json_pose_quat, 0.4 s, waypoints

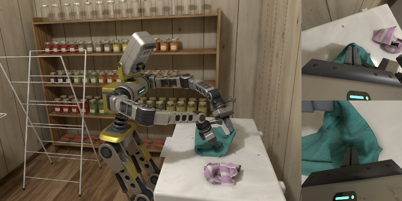R 581 -119 882, 43 33 -84, 40 -90 -16, 2. L 651 -82 963, 51 -38 -78, -51 -85 8, 2. Base. Camera 724 -1401 1535, -35 89 -30, 93 36 -4
{"right": {"position": [0.581, -0.119, 0.882], "rotation": [0.130, -0.943, -0.178, -0.251], "gripper": 0.002}, "left": {"position": [0.651, -0.082, 0.963], "rotation": [0.125, 0.911, -0.240, 0.310], "gripper": 0.002}, "base": [0.000, 0.000, 0.000]}

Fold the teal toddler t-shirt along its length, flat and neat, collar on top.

{"right": {"position": [0.581, -0.119, 0.878], "rotation": [0.130, -0.942, -0.180, -0.250], "gripper": 0.020}, "left": {"rotation": [0.125, 0.911, -0.239, 0.311], "gripper": 0.000}}
